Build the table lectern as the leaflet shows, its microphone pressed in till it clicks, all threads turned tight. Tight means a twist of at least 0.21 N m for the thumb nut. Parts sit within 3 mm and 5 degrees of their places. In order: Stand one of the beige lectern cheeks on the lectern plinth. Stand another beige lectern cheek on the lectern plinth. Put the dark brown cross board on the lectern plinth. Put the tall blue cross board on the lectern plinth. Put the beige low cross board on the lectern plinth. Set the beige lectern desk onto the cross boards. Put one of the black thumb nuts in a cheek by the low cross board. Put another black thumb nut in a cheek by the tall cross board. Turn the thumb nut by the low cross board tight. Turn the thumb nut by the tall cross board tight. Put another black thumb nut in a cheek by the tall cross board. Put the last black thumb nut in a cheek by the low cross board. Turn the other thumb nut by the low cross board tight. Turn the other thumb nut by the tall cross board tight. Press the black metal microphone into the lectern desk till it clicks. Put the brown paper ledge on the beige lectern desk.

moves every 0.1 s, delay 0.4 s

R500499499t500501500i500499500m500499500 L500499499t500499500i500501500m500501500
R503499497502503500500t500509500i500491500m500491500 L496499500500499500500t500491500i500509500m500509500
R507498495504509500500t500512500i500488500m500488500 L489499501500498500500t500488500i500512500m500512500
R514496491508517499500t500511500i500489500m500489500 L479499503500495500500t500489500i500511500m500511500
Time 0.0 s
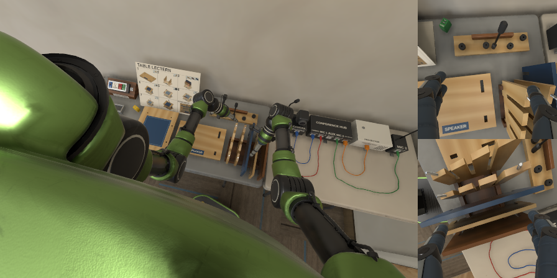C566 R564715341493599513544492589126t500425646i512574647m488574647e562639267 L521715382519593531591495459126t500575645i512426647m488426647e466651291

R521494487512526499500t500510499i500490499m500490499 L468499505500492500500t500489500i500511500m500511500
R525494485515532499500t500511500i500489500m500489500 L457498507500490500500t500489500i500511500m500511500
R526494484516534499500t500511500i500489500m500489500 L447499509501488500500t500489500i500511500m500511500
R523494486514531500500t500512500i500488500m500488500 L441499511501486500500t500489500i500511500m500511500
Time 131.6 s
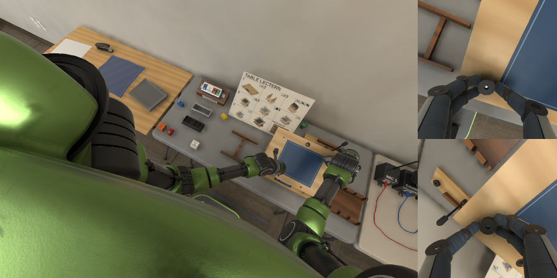C566 R652710318517594530407525472021t500480645i512518646m488518646e568651233 L580724312517594530595493470020t500519646i512482647m488482647e474652277

R499499499512568521500t500518491i500486494m500486494 L499499499511568521500t500481492i500515495m500514495
R499499499512569521500t500514495i500488496m500488496 L499499499511568522500t500479491i500516494m500515494
R499498499512569522500t500516494i500487495m500487495 L499499500511568522500t500480491
R499498500512569522500t500520492i500484494m500484494 L499498500512568522500t500481492m500514495
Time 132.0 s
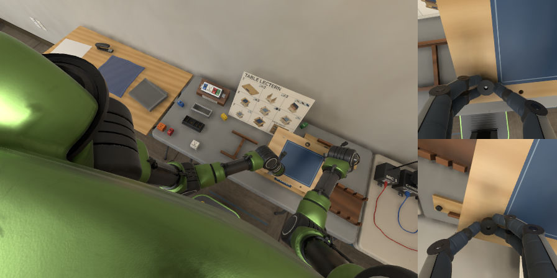C566 R652710318516594530406506533016t500483644i512516646m488517646e572649240 L580725312516594531560515422017t500517644i512483646m488484646e480651280

R499498500512568522500t500520491 L499498500512569522500t500482492i500515495
R499498500512568523500 L499498500512568523500
R499498500512568523500t500519492i500485494m500486495 L499498500512568523500
R498498500512568523500 L499499500513568523500
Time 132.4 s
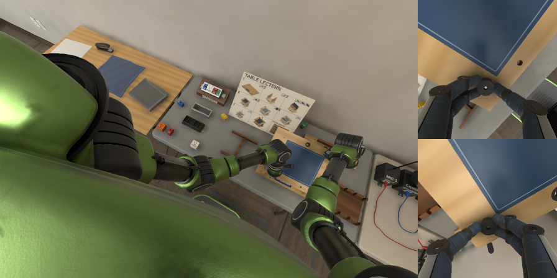C566 R652710318518593531462477590016t500483644i512516646m488516646e581644250 L580725312517594530479534408016t500516644i512483646m488484646e494646284

R498498500513568523500 L499499500513569522500t500483493i500514495m500513495
R498498501513568522500t500518493i500486495 L499499500513569522500
R499498501513569522500t500517493 L499499499513569522500t500484493
R499498501513569522500m500487495 L499499499513569522500
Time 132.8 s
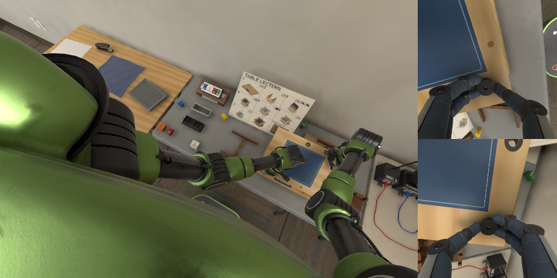C566 R652710318518594530545465582016t500483644i512516646m488516646e590638254 L579725312517594530413529460016t500516644i512483646m488484646e505640283

R499498500513568522500i500487495 L499499499514569522500
R499498500514568522500 L499499499514569522500
R499498500514568522500 L499499498514569522500
R499498500514568522500t500512496i500491497m500491497 L499500498513569522500
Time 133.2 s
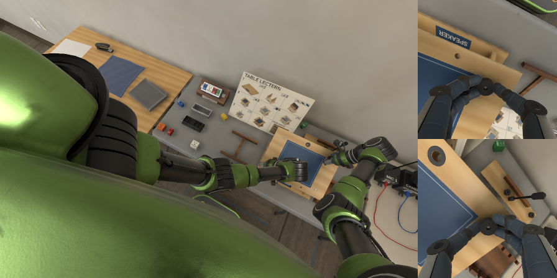C566 R651710318518594529596477515016t500482645i512516646m488516646e592639250 L579725313517594529409504541016t500516644i512483646m488483646e505641278

R498499500513568522500 L498500498513570521500
R498499500513568522500 L498500498513570521500
R498499499513568521500t500512496 L498500498513569520500
R499499499512563519500t500513495i500489496m500490496 L498500498512565519500t500481492
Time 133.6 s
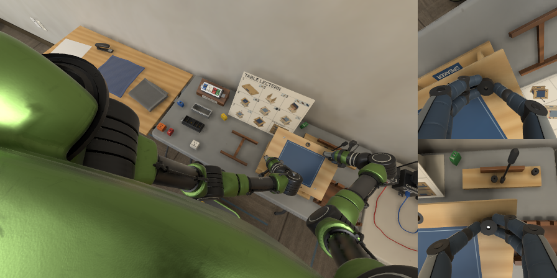C566 R652710319517594529578505437017t500483645i512516646m488516646e586645241 L580725313516594529470477592016t500517644i512483646m488484646e495646274

R499499499511558518500t500515494i500488496m500489496 L498500498511560517500
R499499499509546514500t500516493m500488495 L498499498509548513500
R499499499506529508500m500488496 L498499498506530507500
Rt500516494
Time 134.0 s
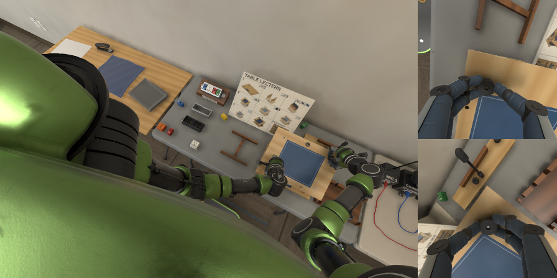C566 R652710319517594529505529404017t500482645i512516646m488516646e575650233 L580725313515595529552467579016t500518645i512484646m488485646e481651274

Ri500487495
R498499499t500512496i500490497m500491497
Rt500511496i500491497
Rm500492497 L499499499500500500500
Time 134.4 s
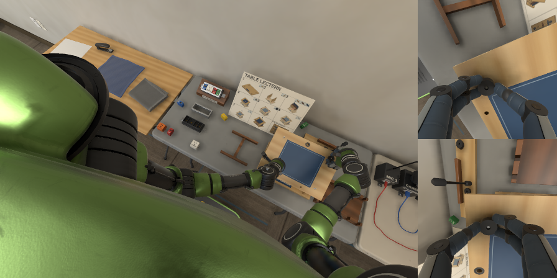C566 R652710319516594530462534414017t500482645i512516646m488516646e571651231 L580725313516594530583471547016t500518645i512484646m488485646e475652274

hold
hold
hold
R498499499500498499500t500507497i500494498m500495498 L499499499500499498500t500487496i500509497m500508498
R498499499500497499500t500502500i500499500m500499500 L499499498499497497500t500497499i500502499m500502499
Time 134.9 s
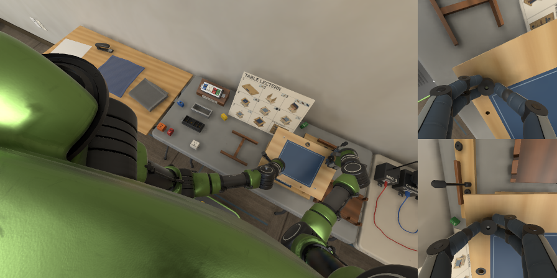C566 R652710319517594530462534414017t500482645i512516646m488516646e570651231 L580725313516594530583471547016t500517645i512484646m488484646e475652275

R498499499499493498500t500499500i500501500m500501500 L499499498498494497500t500501500i500499500m500499500
R499499500498489496500t500498500i500503500m500503500 L499499498498489496500t500502500i500498500m500498500
R499499500496479493500t500497500i500504500m500504500 L499499499496480493500t500503500i500497500m500497500
R499499500494469490500t500496500i500506500m500506500 L499499499495469490500t500504500i500495500m500495500
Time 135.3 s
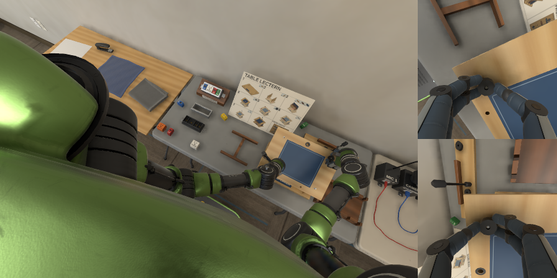C566 R652710319517594530463534413018t500481645i512516646m488516646e570651231 L580725313516594530582470548017t500518645i512483646m488484646e474652275

R499498500492455486500t500495500i500505500 L499500500492455485500t500505500i500494500m500494500
R499498500490443482500t500497500i500504500m500504500 L499500500490443482500i500496500
R499498500489436480500 L500499500489436479500
R499499500488433479500 L500498500489433479500
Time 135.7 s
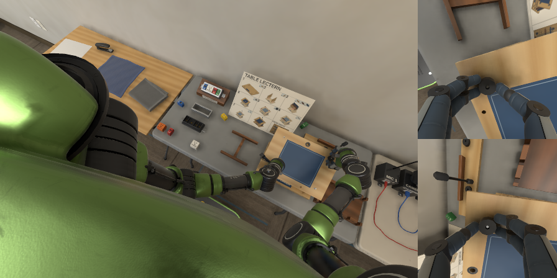C566 R652710319517594529486532406026t500477645i512521647m488520646e573651232 L580725313516594530568468566025t500522645i512480646m488481646e477652274

R499499500488432479500m500501501 L499498500489432479500
R498499499487431479500 L498498500488431479500
R498499499487431479500 L498499500488431479500
R498499499487432479500 L498499500487431479500
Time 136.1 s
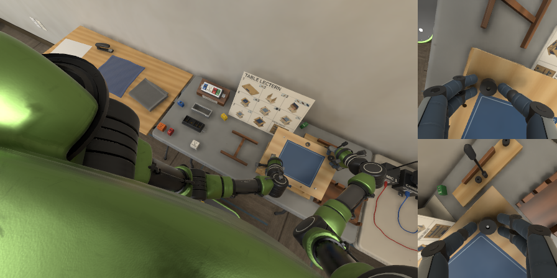C566 R652710319518594530557515419032t500475645i512524647m488524646e582647238 L580725313517594529500470595033t500526645i512476646m488476646e489648274

R498499499487432479500 L498499499487432479500
R498499499486432478500 L498499499487432479500
R498499499486432478500 L498499499487432479500
R498499499486432478500 L498499500487432479500
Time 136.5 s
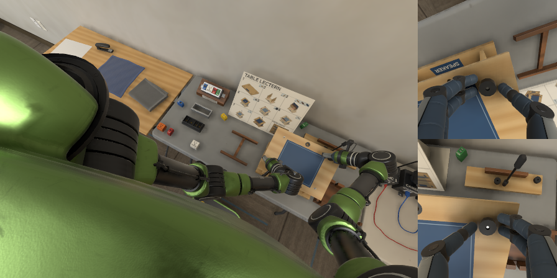C566 R652711319518593531598486487032t500475645i512525647m488524647e591641247 L579725313518594530424493565033t500526645i512476646m488476646e503642277

R499498499487432478500 L498498500487432479500
R499498499487432478500 L498499499487432479500
R499498500487432478500 L499499499487432478500
R498499499487432477500 L499499499487432478500
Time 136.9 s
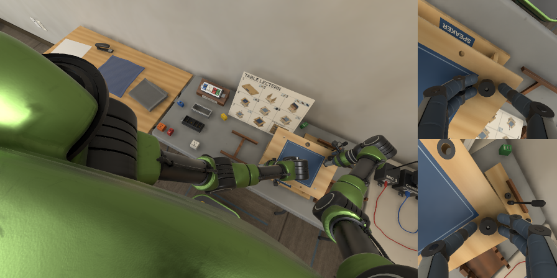C566 R651711318517594531569466564032t500475645i512525647m488524647e592638253 L579725312517594530403522488033t500526645i512476646m488476646e507639282

R499499500487432477500 L499499499487432478500
R499499499487432477500 L498499499488432478500
R499498500487432477500 L498499499488432478500
R498499500488432478500 L499499499488432478500
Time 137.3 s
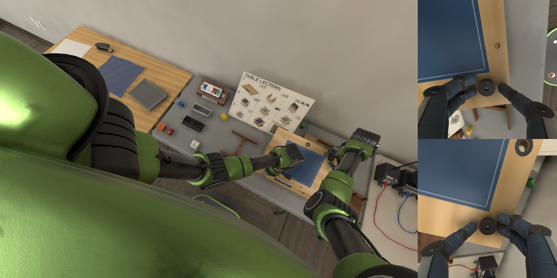C566 R652710318516594531491471595033t500475645i512525647m488525647e584641253 L580725312517594530451535420033t500526645i512476646m488476646e499643284

R498499500488432478500 L499499499488432477500
R499499499489433478500 L499499500488433478500
R499499500490439480500 L499499500489439479500
R499498500492446482500 L500499500491446481500
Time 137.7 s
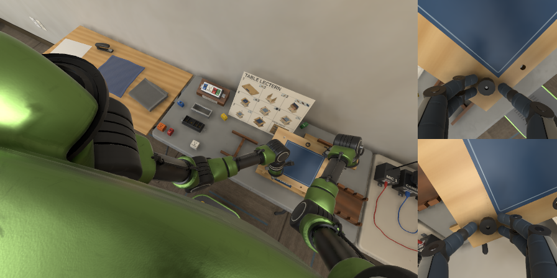C566 R652710318516594530419496558033t500475645i512525647m488525647e575647244 L580725312516594530534524409033t500526645i512476646m488476646e486649282

R500498500493454484500 L500500499493455484500
R500499499496470489500 L500500499495471489500
L500499499498486494500
L499499499
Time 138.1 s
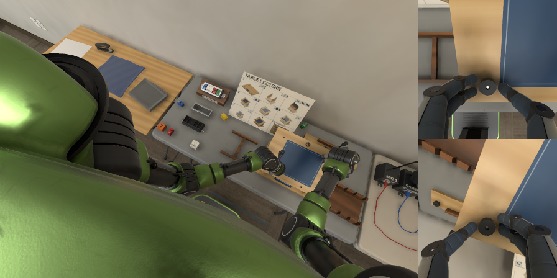C566 R652710319516594529403520486033t500475645i512525647m488525647e570651235 L580725313515594530591498458033t500526645i512476646m488476646e475652278

hold
hold
R499499500500501500500t500505500i500495500m500494500 L499499499500501501500t500496500i500504500m500504500
R499499500500503501500 L499499499501503501500
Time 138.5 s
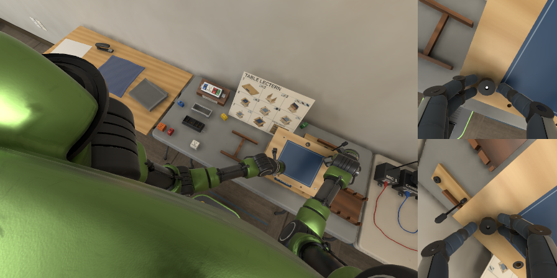C566 R652710319517594530412528461033t500475645i512525647m488525647e568651233 L580725313517594530598488482033t500526645i512476646m488476646e473652276

R499499500501506502500i500495500m500494500 L499499500501506502500t500496500i500504500
R499499499502510503500t500502500i500498500m500499499 L498500500502510503500t500496500i500504500m500504500
R499499499504519506500t500509497i500493498m500492497 L499500500503519506500t500496500i500504500
R499499499505529509500t500522490i500483493m500482493 L499500499505530509500t500497499i500502500m500501500
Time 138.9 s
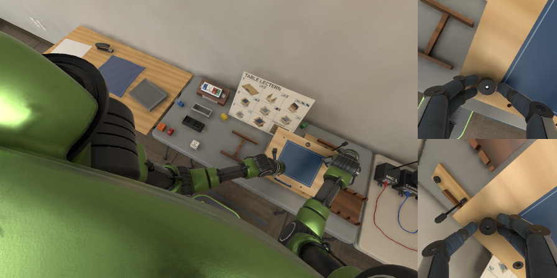C566 R652710319517594530412528462026t500478645i512521647m488521647e568651233 L580725312516594530598489481028t500523645i512478646m488479646e473652276

R498499500508544514500t500529485i500478490m500477490 L499500499508545514500t500485494i500511496m500510496
R499499499510557518500t500526487i500481492m500479492 L499499499510557518500t500474487i500520492m500519492
R499498499512565520500m500480492 L499499499511565521500t500471484i500523489m500522490
R499498498512568521500t500527486i500480491m500478490 L499498499511568521500t500472485i500524489m500522491
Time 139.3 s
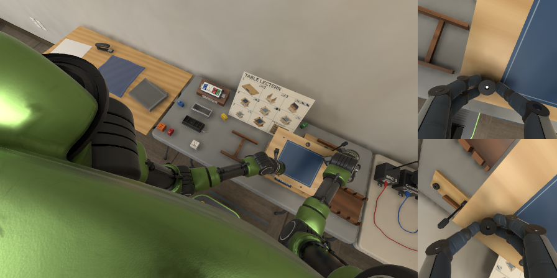C566 R652710319517594530406524476019t500481645i512518646m488517646e569651233 L580725313516594530594494467021t500520645i512482646m488482646e474652277

R499498499512569521500i500479491m500477490 L499498499511568522500t500471485i500525489m500523490
R499498499512569522500 L499498499511568522500t500470484i500526488m500524489
R499498499512569522500 L499498499512568522500
R499498500512568523500 L499498499512569522500t500471484
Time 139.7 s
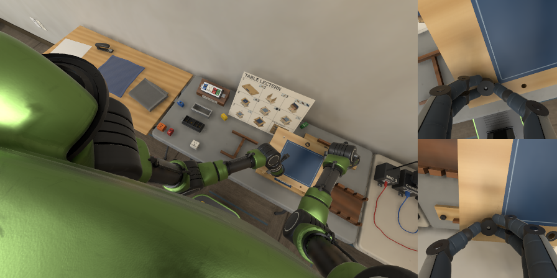C566 R652711318516594531414498551016t500483644i512516645m488516646e574648242 L580725312516594531542522412016t500516643i512483645m488484645e484650281

R498498500512568523500 L499498500512569523500i500525489m500523490
R498498500512568523500 L499498500512568523500t500472485
R498498500512568523500 L499498500512568523500
R498497501512568523500t500526487i500480492m500478490 L499498499512568522500
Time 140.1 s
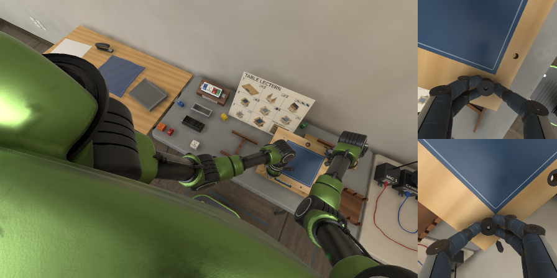C566 R652711318518593531483472594015t500483644i512516645m488516646e583642252 L579725312517594531459535416015t500516643i512484645m488484645e497644284

R498497500513568523500 L499498499513569522500
R499498500513568522500 L498498499513569522500
R499498500513568522500 L498498499514569522500
R499498500513568522500 L498499499514569522500t500473486i500524489
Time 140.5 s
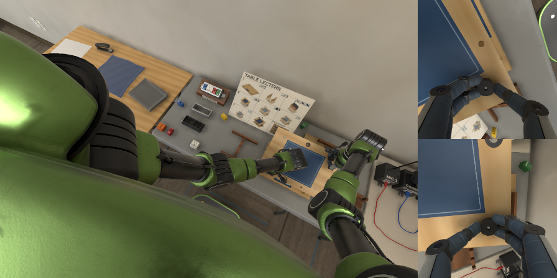C566 R651711318518594530563466570015t500483644i512516645m488516646e591638254 L579725312517594529405524480015t500516643i512484645m488484645e506639282

R499498500513569522500t500525488i500481492m500479491 L498499499514569522500
R499498500513569522500 L498499498513569522500
R499498500513569522500 L498499498513569522500
R498498500514568522500 L498499498514570522500t500474486i500523489m500522490
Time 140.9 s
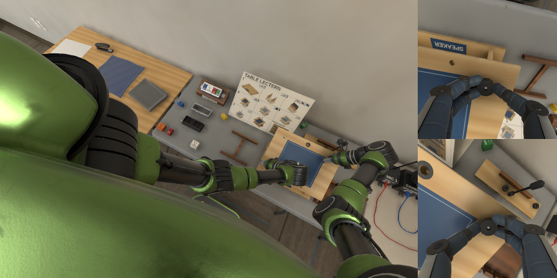C566 R651711318518594529598483495015t500483644i512516645m488516646e592640247 L579725313517594529419497558015t500516643i512484646m488484645e504641277

R498498500514568522500 L498499498514570521500t500474487m500521491
R498498499513567521500 L498499498513569520500i500522490
R498499499512563520500 L498499498512565519500m500520491
R498499499511558517500 L498499498511560517500
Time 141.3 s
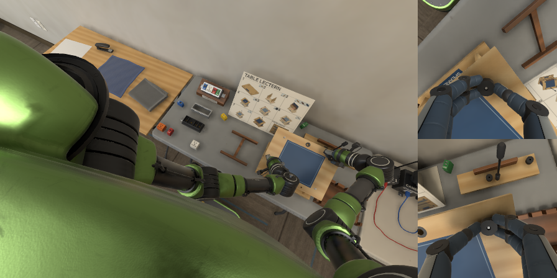C566 R652711319517594529571508430015t500483644i512516645m488516646e586645241 L580725313516595528480475595015t500517644i512484646m488485645e495646275

R499499499509546513500 L498499498509548513500
R499499499506528508500 L498499498506530507500
hold
hold
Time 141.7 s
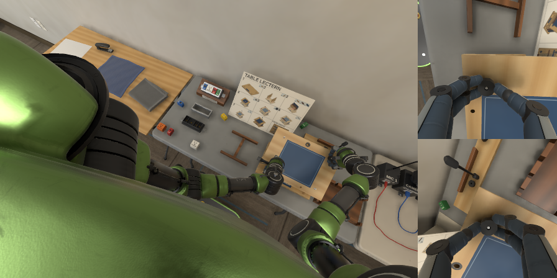C566 R652711319516594529487531406015t500483644i512516645m488516646e573650233 L580725313515594529566469568016t500517644i512484645m488485645e478651274

R498498499500501499500
hold
Rt500524489i500482493
hold
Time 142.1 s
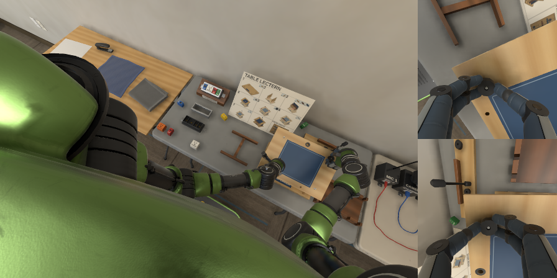C566 R652711319516594530462534414016t500483644i512516645m488516646e571651231 L580725313516594530583471547016t500517644i512484645m488485645e475652274

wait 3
Rt500523489i500483493m500480491
hold
Lt500475488m500519492
hold
hold
R498498500500499499500t500513495i500490497m500489496 L499499498500499499500t500485494i500512495m500511496
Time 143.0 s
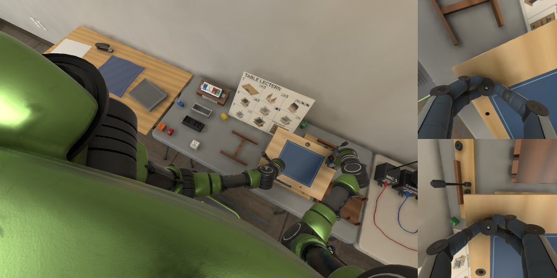C566 R652711319517594530462534414016t500483644i512516646m488516646e570651231 L580725313516594530583471547016t500517644i512484645m488485645e474652274

R498498500500497499500t500501500i500499500m500499500 L499498498499497498500t500499500i500501500m500501500
R498498500499493498500t500499500i500501500m500501500 L499498498499494497500t500501500i500499500m500499500
R499498500498488496500t500498500i500502500m500502500 L499499499498489495500t500502500i500497500m500497500
R499498500496479493500t500497500i500503500m500503500 L499499499496480493500t500502500i500496500m500497500
R499499499495469490500t500497500i500503500m500504500 L499499499494469490500m500497500
R499499499492455486500 L499499500492455486500t500502499
R498499499490443482500t500499500 L499500500490443482500
